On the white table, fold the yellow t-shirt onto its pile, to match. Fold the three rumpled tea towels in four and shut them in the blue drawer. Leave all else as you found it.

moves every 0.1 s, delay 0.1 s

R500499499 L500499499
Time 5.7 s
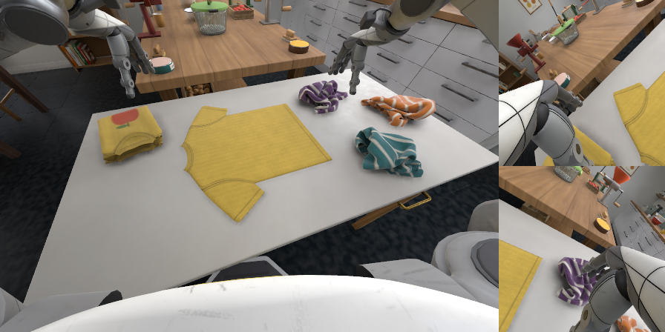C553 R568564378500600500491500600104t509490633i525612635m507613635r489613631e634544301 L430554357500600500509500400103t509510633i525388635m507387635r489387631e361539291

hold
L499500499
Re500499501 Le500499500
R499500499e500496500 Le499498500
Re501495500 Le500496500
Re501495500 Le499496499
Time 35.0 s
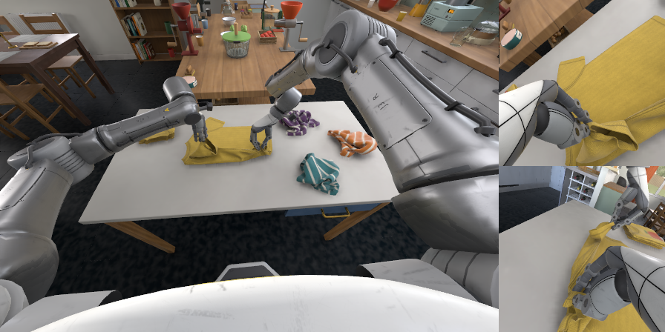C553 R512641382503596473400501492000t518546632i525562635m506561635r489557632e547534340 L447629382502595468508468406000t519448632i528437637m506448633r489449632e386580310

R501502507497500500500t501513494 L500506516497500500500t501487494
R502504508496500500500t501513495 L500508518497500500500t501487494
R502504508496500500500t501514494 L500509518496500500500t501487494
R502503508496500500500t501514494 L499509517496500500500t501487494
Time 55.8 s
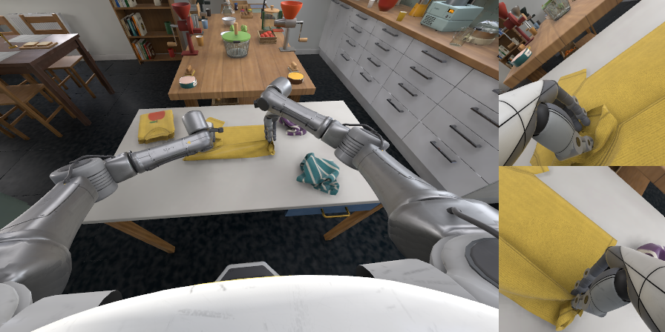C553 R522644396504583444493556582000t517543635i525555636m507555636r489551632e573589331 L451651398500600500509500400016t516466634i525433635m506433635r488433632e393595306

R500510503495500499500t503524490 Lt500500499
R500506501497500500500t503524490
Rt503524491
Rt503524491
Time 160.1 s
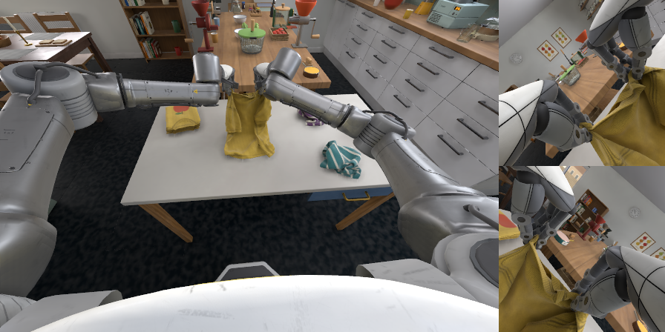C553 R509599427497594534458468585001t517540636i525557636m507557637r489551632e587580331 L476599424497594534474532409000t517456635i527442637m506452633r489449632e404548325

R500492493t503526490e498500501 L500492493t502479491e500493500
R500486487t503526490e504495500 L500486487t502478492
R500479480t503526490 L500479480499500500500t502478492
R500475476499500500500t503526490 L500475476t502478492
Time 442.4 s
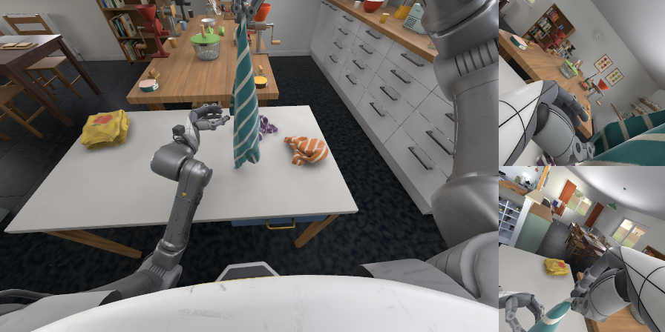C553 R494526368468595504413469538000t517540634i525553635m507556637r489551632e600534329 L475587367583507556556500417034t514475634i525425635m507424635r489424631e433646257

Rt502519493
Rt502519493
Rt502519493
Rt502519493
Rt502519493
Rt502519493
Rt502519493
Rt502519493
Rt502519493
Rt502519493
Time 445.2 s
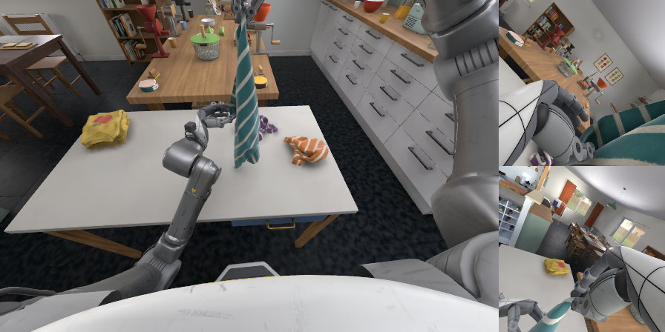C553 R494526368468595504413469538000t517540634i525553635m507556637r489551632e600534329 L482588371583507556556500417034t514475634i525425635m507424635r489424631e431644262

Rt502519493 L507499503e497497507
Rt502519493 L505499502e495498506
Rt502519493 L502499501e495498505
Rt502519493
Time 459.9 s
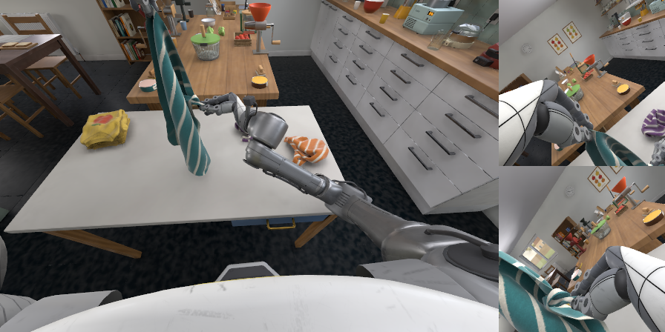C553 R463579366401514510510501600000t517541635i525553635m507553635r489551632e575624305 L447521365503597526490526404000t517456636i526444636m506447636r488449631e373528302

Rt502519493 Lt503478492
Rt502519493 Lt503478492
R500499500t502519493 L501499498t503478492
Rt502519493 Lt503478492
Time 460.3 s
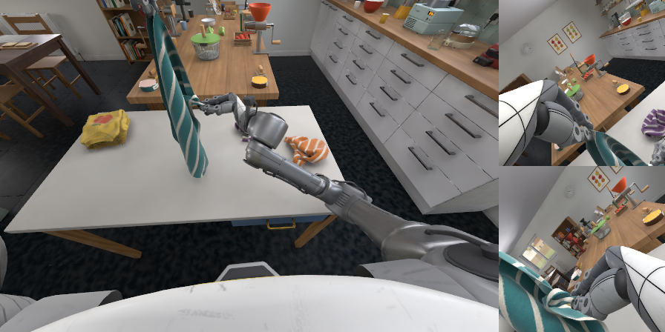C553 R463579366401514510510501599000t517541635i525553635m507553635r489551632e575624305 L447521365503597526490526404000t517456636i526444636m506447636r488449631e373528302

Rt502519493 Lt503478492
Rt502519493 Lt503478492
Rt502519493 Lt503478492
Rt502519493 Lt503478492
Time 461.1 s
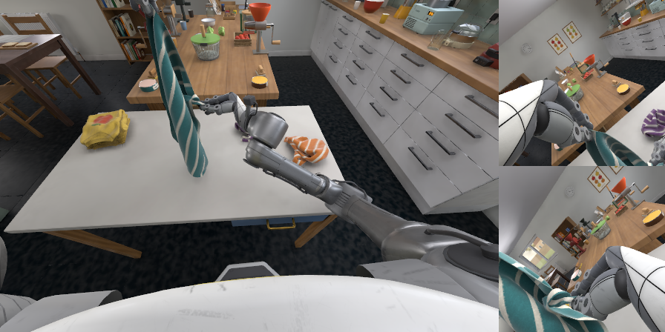C553 R464579367402514511511500599000t517542634i525556636m506557635r489557631e576624304 L447521365503597526490526404000t517456636i526444636m506447636r488449631e373528302

R514498497t496477500i500522499m500518499 Lt503478492
R515498497t498488500i499513499m500512499r500510499 Lt503478492
R514499498500500499500m500505499 Lt503479492
R513498498i500502499 Lt503479492
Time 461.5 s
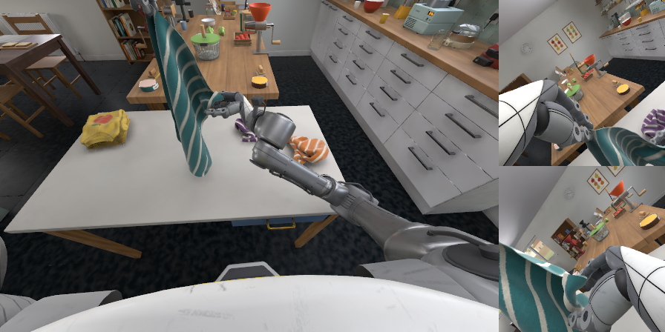C553 R469579366402514511511500599046t513519634i525582636m507580635r489583631e580624303 L447521365503597526490526404000t517456636i526444636m506447636r488449631e373528302

R513498498e515495499 Lt503478492
R514498498e515495498 Lt503478492
R514498498e515496497 Lt503479492
R514498498e514497497 Lt503478492
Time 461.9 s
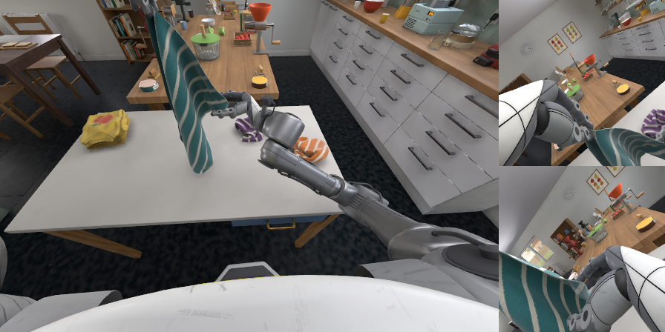C553 R475578366402515511511500599050t513517635i525584635m507584636r489584631e587622302 L447521365503597526490526404000t517456636i526444636m506447636r488449631e373528302

R513499499e513497497 Lt503478492
R512499499e512498497 Lt503478492
R511499499e510498497 Lt503479492
R508499499e508498498 Lt503479492
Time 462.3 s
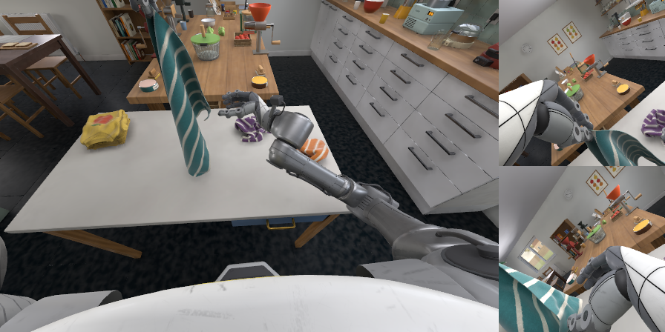C553 R481578365402514511511500599050t513517635i525584635m507584636r489584631e592621301 L447521365503597526490526404000t517456636i526444636m506447636r488449631e372528302

R505499499e505498499 Lt503478492
Re502499500 Lt503478492
Lt503479492
Lt503479492
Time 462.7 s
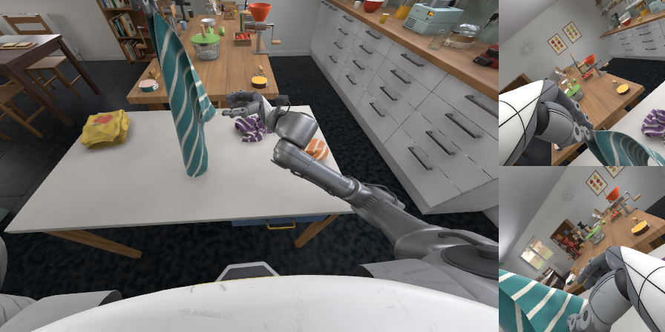C553 R482578365402514511511500599050t513517635i525584635m507584636r489584631e593621300 L447521365503597526490526404000t517456636i526444636m506447636r488449631e372528302

Lt503478492
Lt503478492
Lt503479492
Lt503478492
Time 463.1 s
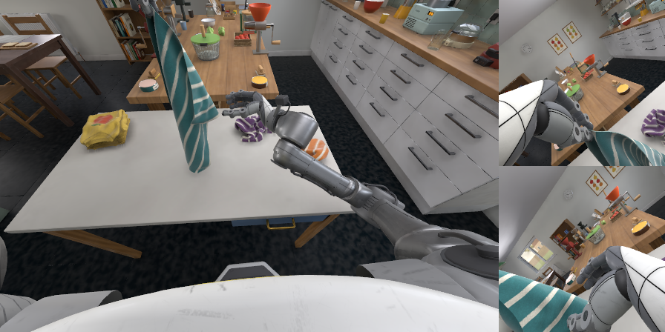C553 R482578365402514511511500599050t513517635i525584635m507584636r489584631e593621300 L447521365503597526490526404000t517456636i526444636m506447636r488449631e372528302

Lt503478492
Lt503478492
Lt503478492
Lt503478492
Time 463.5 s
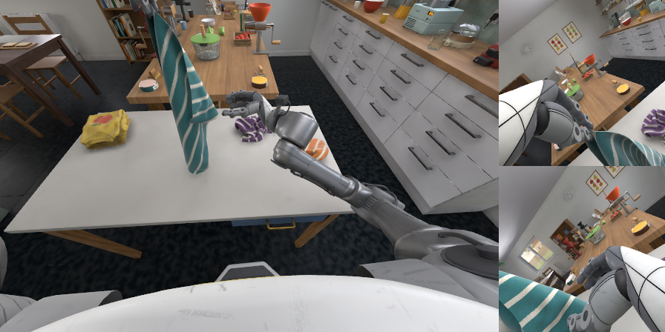C553 R482578365402514511511500599050t513517635i525584635m507584636r489584631e593621300 L447521365503597526490526404000t517456636i526444636m506447636r488449631e373528302

Lt503478492
Lt503479492
Lt503479492
Lt503478492
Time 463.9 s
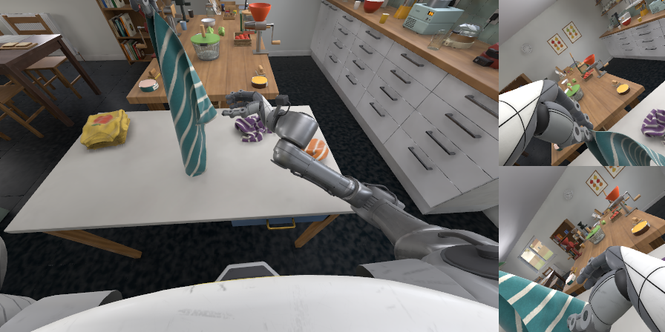C553 R482578365402514511511500599050t513517635i525584635m507584636r489584631e593621300 L447521365503597526490526404000t517456636i526444636m506447636r488449631e372528302

Lt503478492
Lt503479492
Lt503478492
Lt503478492
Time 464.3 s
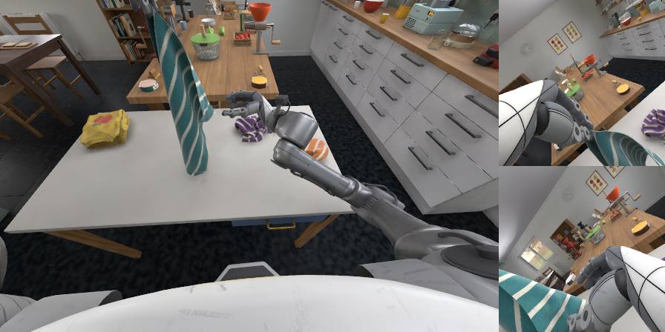C553 R482578365402514511511500599050t513517635i525584635m507584636r489584631e593621300 L447521365503597526490526404000t517456636i526444636m506447636r488449631e372528302

Lt503478492
Lt503478492
Lt503479492
Lt503479492
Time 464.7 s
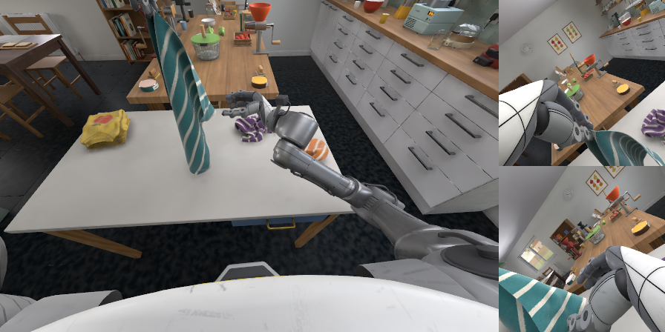C553 R482578365402514511511500599050t513517635i525584635m507584636r489584631e593621300 L447521365503597526490526404000t517456636i526444636m506447636r488449631e372528302

Lt503478492
Lt503478492
Lt503479492
Lt503478492
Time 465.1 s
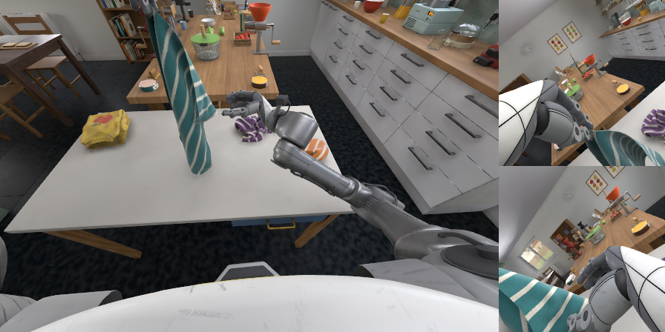C553 R482578365402514511511500599050t513517635i525584635m507584636r489584631e593621300 L447521365503597526490526404000t517456636i526444636m506447636r488449631e372528302

Lt503478492
Lt503478492
Lt503478492
Lt503479492
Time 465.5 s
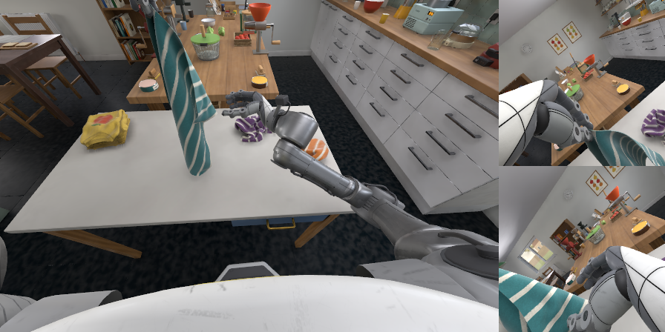C553 R482578365402514511511500599050t513517635i525584635m507584636r489584631e593621300 L447521365503597526490526404000t517456636i526444636m506447636r488449631e372528302

Lt503479492
Lt503478492
Lt503478492
Lt503479492
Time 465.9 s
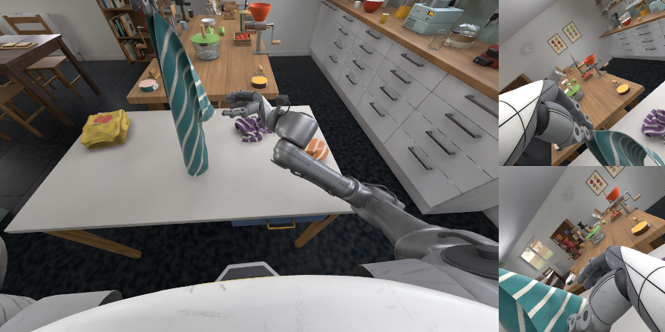C553 R482578365402514511511500599050t513517635i525584635m507584636r489584631e593621300 L447521365503597526490526404000t517456636i526444636m506447636r488449631e372528302

Lt503478492
Lt503478492
Lt503478492
Lt503478492
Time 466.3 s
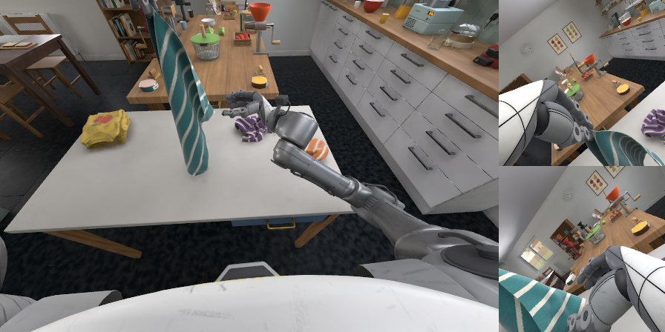C553 R482578365402514511511500599050t513517635i525584635m507584636r489584631e593621300 L447521365503597526490526404000t517456636i526444636m506447636r488449631e372528302

Lt503478492
Lt503479492
Lt503479492
Lt503478492
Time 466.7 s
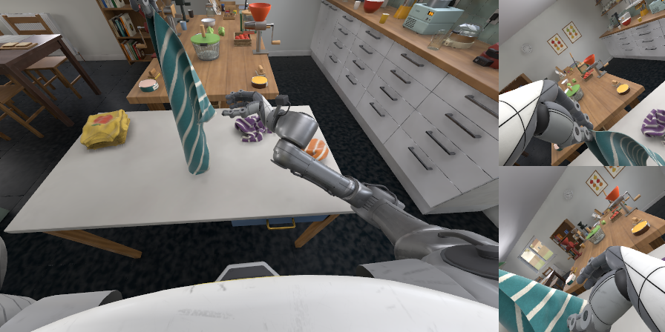C553 R482578365402514511511500599050t513517635i525584635m507584636r489584631e593621300 L447521365503597526490526404000t517456636i526444636m506447636r488449631e372528302

Lt503478492
Lt503479492
Lt503478492
Lt503478492
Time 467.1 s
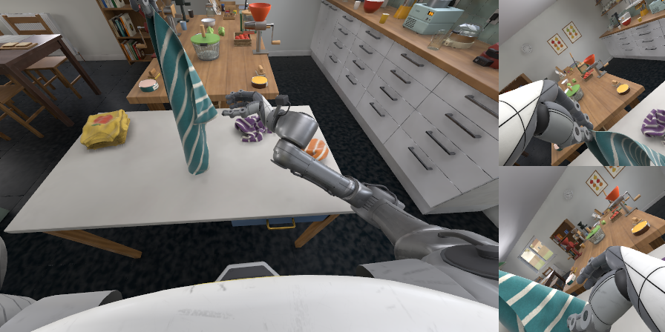C553 R482578365402514511511500599050t513517635i525584635m507584636r489584631e593621300 L447521365503597526490526404000t517456636i526444636m506447636r488449631e372528302

Lt503478492
Lt503478492
Lt503479492
Lt503479492
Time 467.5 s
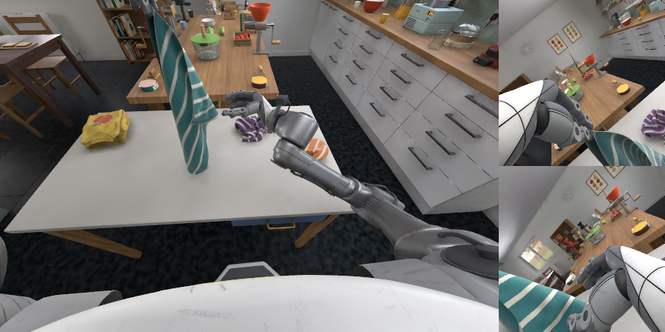C553 R482578365402514511511500599050t513517635i525584635m507584636r489584631e593621300 L447521365503597526490526404000t517456636i526444636m506447636r488449631e372528302

Lt503478492
Lt503478492
Lt503479492
Lt503478492
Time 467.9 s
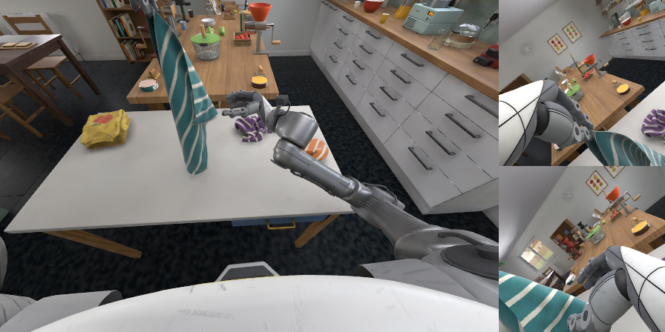C553 R482578365402514511511500599050t513517635i525584635m507584636r489584631e593621300 L447521365503597526490526404000t517456636i526444636m506447636r488449631e372528302

Lt503478492
Lt503478492
Lt503478492
Lt503478492
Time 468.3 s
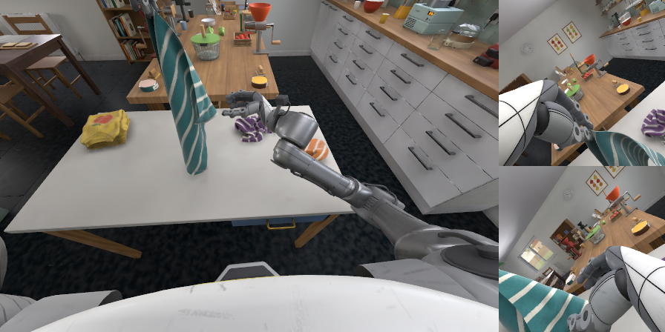C553 R482578365402514511511500599050t513517635i525584635m507584636r489584631e593621300 L447521365503597526490526404000t517456636i526444636m506447636r488449631e372528302

Lt503479492
Lt503479492
R501499498t501503500i500499500m500498500r500499500 Lt503478492
R500500494500503501500t501504500i500496500m500496500r500496500 Lt503478492
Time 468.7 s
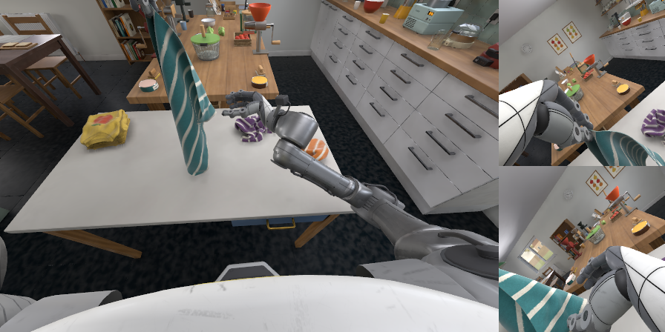C553 R482578365402514511511500599050t513517635i525584635m507584636r489584631e593621300 L447521365503597526490526404000t517456636i526444636m506447636r488449631e372528302

R500501489500507501500t501506499i500498500m500498500 Lt503479492
R499501483500511501500t500502500m500499500r500499500 Lt503478492
R498501479501515501500t500501500i500499500m500499500r500499500 Lt503478492
R497502477501516501500t500506499i500496500m500497499e460527478 Lt503478492
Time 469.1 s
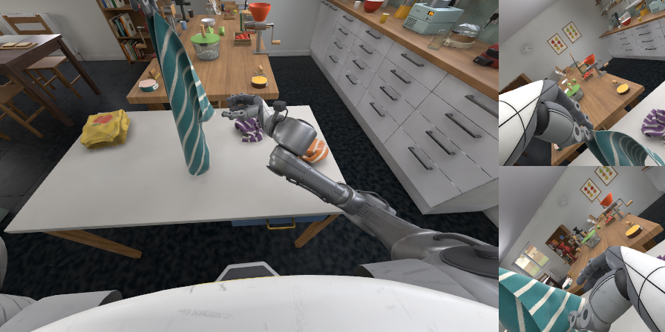C553 R482579362403513520520500598043t514522634i525581635m507581635r489581631e587627296 L447521365503597526490526404000t517456636i526444636m506447636r488449631e372528302

R495502478500516501500t500500499i500498500m500499500e460523479 Lt503478492
R495502480500516502500t500499500e459519480 Lt503478492
R494502482501516502500i500501500e464513486 Lt503478492
R493502483501516501500e471506495 Lt503478492
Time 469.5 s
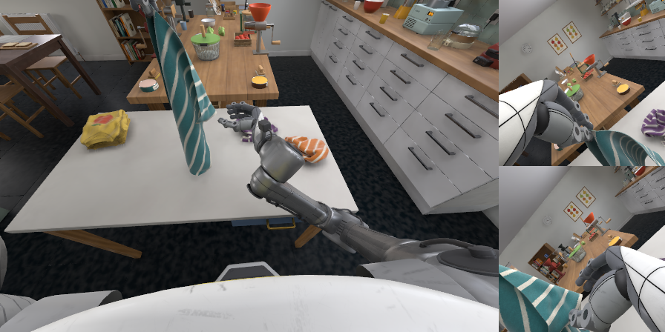C553 R481580354412511545546500589040t514523634i525579635m507580635r489580631e567639285 L447521365503597526490526404000t517456636i526444636m506447636r488449631e373528302

R493501485500516501500e474500502 Lt503478492
R492501486500516501500e473498506 Lt503478492
R490501486501516501500e468499502 Lt503478492
R488501487501516501500e462501496 Lt503478492
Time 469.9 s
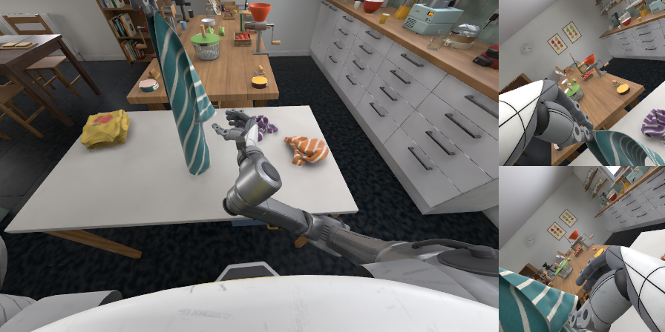C553 R478581348425510565566500576041t514522634i525579635m507580635r489580631e555639285 L447521366503597526490526404000t517456636i526444636m506447636r488449631e373528302

R486500487501516501500e460500493 Lt503478492
R485500487501516500500e463495500 Lt503478492
R485501489500516500500e467489509 Lt503478492
R486501491500516501500e469486514 Lt503478492
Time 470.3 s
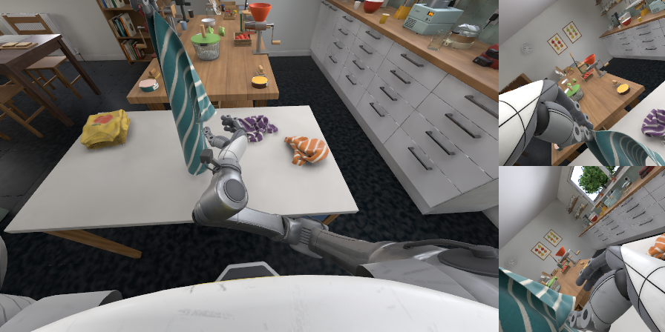C553 R473581344442508581582500558041t514522634i525579635m507580635r489580631e540638285 L447521366503597526490526404000t517456636i526444636m506447636r488449631e373528302

R486501491501516501500e469484515 Lt503478492
R486501493501516500500e469483515 Lt503478492
R487500496500515500500e471482515 Lt503478492
R490500503500510500500e482484515 Lt503478492
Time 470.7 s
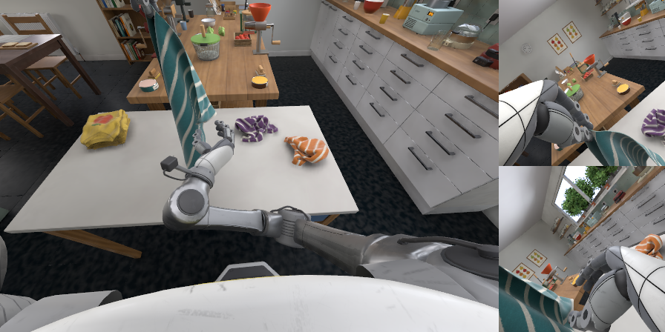C553 R468582342464507593593500537041t514522634i525579635m507580635r489580631e527631291 L447521366503597526490526404000t517456636i526444636m506447636r488449631e373528302

R493500512e494488514 Lt503478492
R496500516e500491514 Lt503478492
R498500514e502492513 Lt503478492
R499500508e502495508 Lt503478492
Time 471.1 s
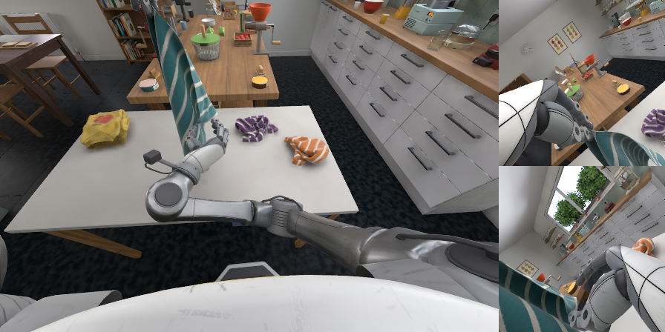C553 R465582347469507595595500531041t514522634i525579635m507580635r489580631e526626297 L447521366503597526490526404000t517456636i526444636m506447636r488449631e373528302

Lt503478492
Lt503478492
Lt503478492
Lt503478492
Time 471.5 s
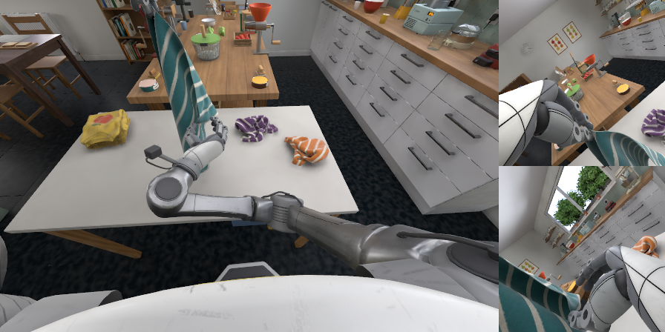C553 R465582348469507595595500531041t514522634i525579635m507580635r489580631e526626298 L447521365503597526490526404000t517456636i526444636m506447636r488449631e373528302

Lt503478492
Lt503478492
Lt503478492
Lt503478492
Lt503478492
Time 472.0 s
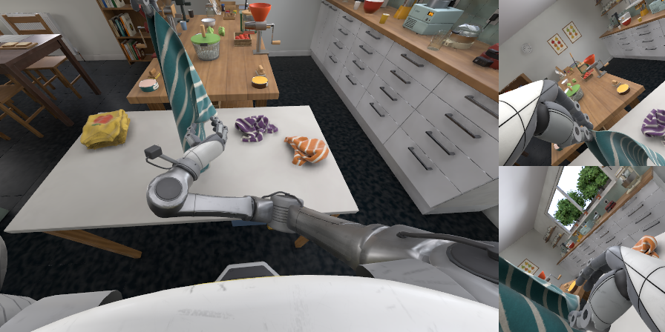C553 R465583348469507595595500531041t514522634i525579635m507580635r489580631e526626298 L447521365503597526490526404000t517456636i526444636m506447636r488449631e373528302

Lt503478492
Lt503478492
Lt503478492
Lt503478492
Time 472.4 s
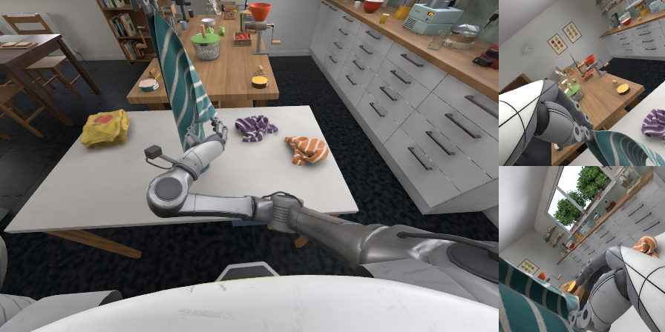C553 R465583348469507595595500531041t514522634i525579635m507580635r489580631e526626298 L447521365503597526490526404000t517456636i526444636m506447636r488449631e373528302

Lt503478492
Lt503478492
Lt503478492
Lt503478492
Lt503478492
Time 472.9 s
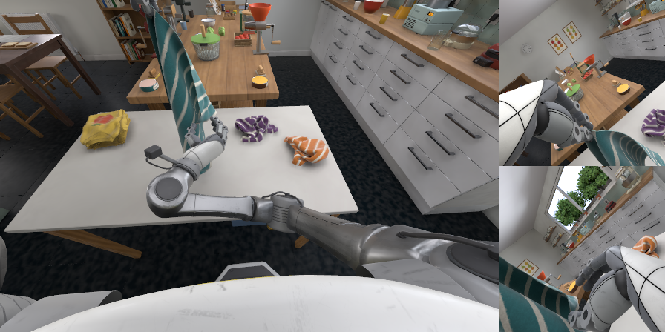C553 R465583348469507595595500531041t514522634i525579635m507580635r489580631e526626298 L447521365503597526490526404000t517456636i526444636m506447636r488449631e373528302

Lt503478492
Lt503478492
Lt503478492
Lt503478492
Lt503478492
Lt503478492
Lt503478492
R501497499t500501500m500499500r500498500 Lt503478492
R501493499t500506499i500497499m500498499 Lt503478492
R501490500t500502500i500499500m500498500 Lt503478492
R501489501t500503500i500499500m500499500 Lt503478492
